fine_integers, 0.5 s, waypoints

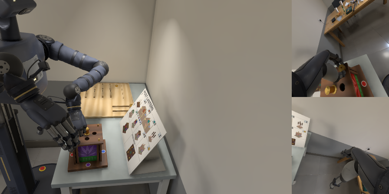R 400 -420 417, 0 0 -100, 97 -26 0, 96, tips 15 -12 123, 21 106 124, 4 106 125, -13 107 122, -28 104 102. L 349 -175 173, 0 1 -100, -41 91 0, 17, tips 16 -32 124, 23 -65 125, 6 -63 125, -10 -43 56, -22 -41 51. Base. Camera 614 -836 817, 5 87 -50, 99 1 11
40021,-42000,41711,-24922,-19117,-42,9600,1495,-1206,12306,2111,10567,12423,396,10634,12532,-1254,10670,12162,-2815,10436,10222,34870,-17482,17271,-6626,30672,84,1721,1640,-3207,12366,2320,-6516,12529,575,-6341,12479,-1012,-4282,5583,-2177,-4141,5106,0,0,0

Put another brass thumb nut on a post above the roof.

39965,-42050,41721,-24924,-19116,-46,9600,1492,-1200,12307,2113,10562,12425,393,10631,12533,-1256,10666,12164,-2816,10434,10224,34990,-17570,17269,6226,30778,12,250,1776,-4651,11926,2195,-5542,12269,578,-5858,12301,-1064,-4242,5625,-2134,-4141,5107,13,5,-2
